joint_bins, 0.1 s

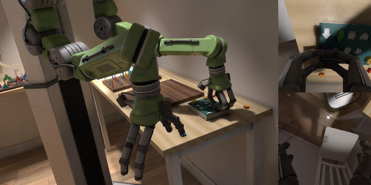R joints 27 -31 85 51 131 134 30, 414 -368 120, 0 0 -100, 29 96 0, 126, tips 19 -94 133, 18 94 134, -18 95 134, -18 -94 134. L joints -12 -5 62 31 27 -100 -7, 537 115 8, 8 5 -100, -63 77 -1, 0, tips 19 5 126, 18 -5 126, -18 -5 130, -18 5 130. Torso joints 732. Base. Camera 593 -839 454, -36 87 -34, 93 33 -16

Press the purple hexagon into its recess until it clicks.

128 127 128 129 128 128 128 255 128 128 128 128 128 128 128 128 128 128 128 128 128 126 134 129 130 122 131 0 128 136 133 128 118 135 128 117 137 128 139 136 128 128 128 128
